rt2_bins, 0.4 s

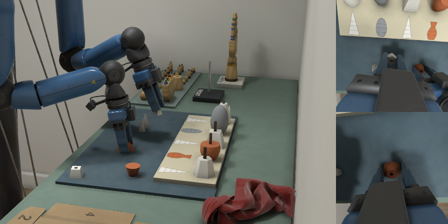R 361 -79 786, 17 2 -99, 10 -99 -1, 52. L 425 59 872, 37 -5 -93, -13 -99 0, 26. Base. Camera 789 -1463 1382, -20 93 -32, 98 22 1

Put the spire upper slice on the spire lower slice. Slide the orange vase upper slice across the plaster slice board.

0 136 56 128 128 128 102 117 173 65 137 127 129 73 200 128 128 128
